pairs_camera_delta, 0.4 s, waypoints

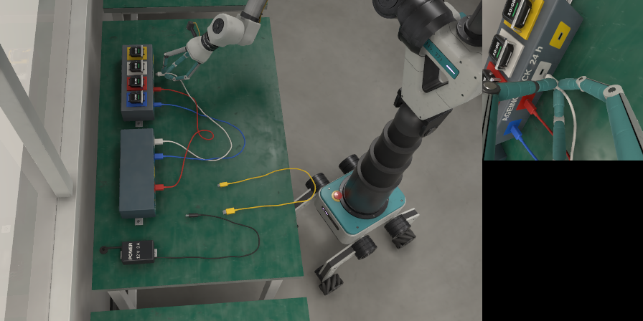R -243 -291 1822, -69 36 63, 72 27 64, 7, tips 0 -16 197, 5 -3 200, -7 -2 200. Base. Camera 1544, 6 -45 -89

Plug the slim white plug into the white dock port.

position x=-10 y=+1 z=+0 rotation rx=-0.2 ry=+0.1 rz=+1.3 grip=+11 thumb thumb_x=+0 thumb_y=+3 thumb_z=-1 index index_x=-20 index_y=-6 index_z=-8 middle middle_x=+20 middle_y=-5 middle_z=-8 | base forward=+0 left=+0 turn_left=+0.0
